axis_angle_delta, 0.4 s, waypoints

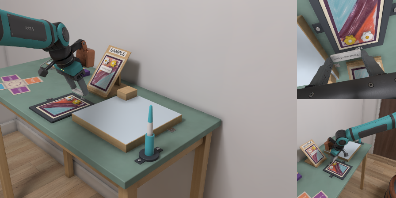R 706 449 43, 38 4 -92, -12 99 -1, 65. Camera 200 -510 514, 60 68 -43, 76 -65 4

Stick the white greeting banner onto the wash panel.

position: -4.3 3.4 -3.8; rotation: 0.53 0.81 0.24 0.3; gripper: 6.2
